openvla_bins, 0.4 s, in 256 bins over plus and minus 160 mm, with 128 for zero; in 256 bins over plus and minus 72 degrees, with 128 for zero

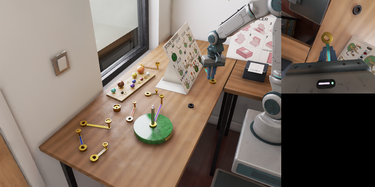R 376 -90 1233, 4 81 58, -100 6 -2, 11. Base. Camera 758, -3 -81 -58

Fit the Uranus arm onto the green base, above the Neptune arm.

67 151 71 126 83 97 0 128 128 128
